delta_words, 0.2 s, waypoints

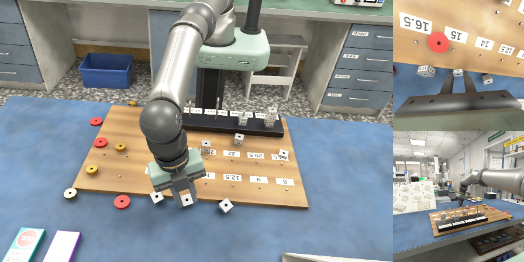R 3 555 410, 23 97 -4, 94 -22 27, 23. Base. Camera 579, 3 65 76, 100 -5 0

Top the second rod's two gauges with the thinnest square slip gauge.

R right 1 up 10 away 1 tipnear 1 tipright 3 close 23 B500500500
